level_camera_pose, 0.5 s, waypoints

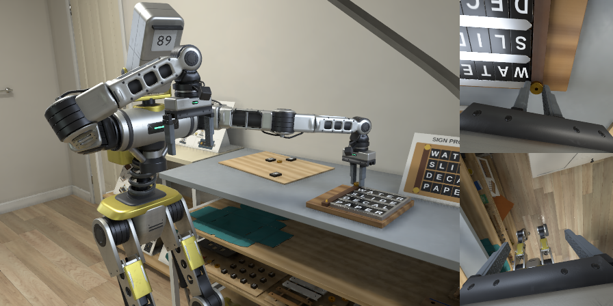R -103 212 947, 0 100 0, -70 0 -72, 110. L 451 468 1378, 0 100 0, -58 0 82, 25. Base. Camera 519, -1 24 97, 100 4 0
R474553487500600500430500428110 L613617595500600500442500582025 B500500500

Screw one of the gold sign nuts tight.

L613617595500600500430500571040
